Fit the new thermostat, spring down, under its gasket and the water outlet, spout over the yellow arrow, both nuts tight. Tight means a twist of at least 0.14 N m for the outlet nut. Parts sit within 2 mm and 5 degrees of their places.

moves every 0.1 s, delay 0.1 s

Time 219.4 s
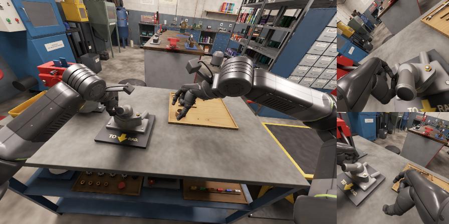C539 R514569341460591493483500599047t515504624i515589624m506543575r490540566l479539560e612543297 L452587353499600506508506400002t518467607i518443608m507456564r490458557l478459552e412573268 E474528

L499500500501512500500t503478485i505520485m500499499r500499499
L499500500501511500500
L500500500500511500500
L500500500500512500500
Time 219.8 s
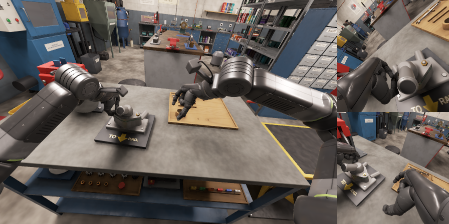C539 R514569341460591493483500599047t515504624i515589624m506543575r490540566l479539560e612543297 L452587353500600507492507401002t518467607i518443608m507455563r490457557l478459552e410574266 E474528

L500500500500512500500
L500500500500512500500
L500500500500512500500
L500500500501512500500
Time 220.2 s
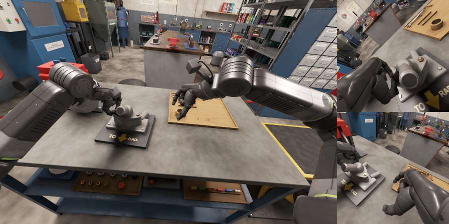C539 R514569341460591493483500599047t515504624i515589624m506543575r490540566l479539560e612543297 L452587353501600506476506403002t518467607i518443608m507455563r490457557l478459552e409574266 E474528

L500500500501512500500
L500500500500509500500
L500500500500505500500
hold
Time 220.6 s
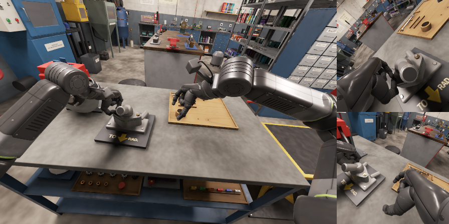C539 R514569341460591493483500599047t515504624i515589624m506543575r490540566l479539560e612543297 L452587353502600506463506407002t518467607i518443608m507455563r490457557l478459552e409574266 E474528

hold
L500499499
hold
Lt503477484i505521485m500500499r500500499l500499499
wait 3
L500499499
hold
Lt503478485i505520485
Lt501489494i502511494
Lt500501500i500501500
Li500499500
